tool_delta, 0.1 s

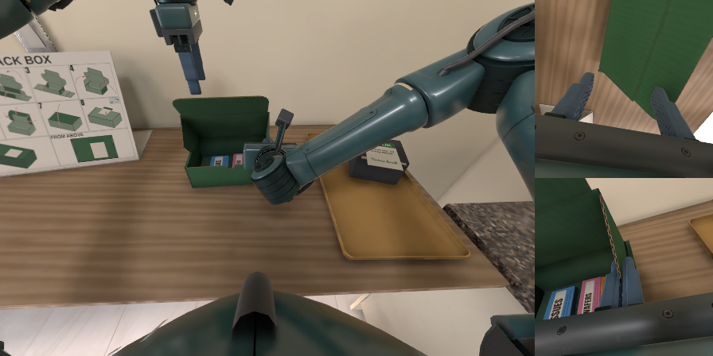R 2 263 414, -5 29 96, 100 4 4, 1. L -147 119 431, 0 100 6, 13 6 -99, 70. Base. Camera 1260, 0 68 73, 100 0 0

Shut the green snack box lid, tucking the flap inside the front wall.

R499500500500499500499 L515496506499499502500 B500500500
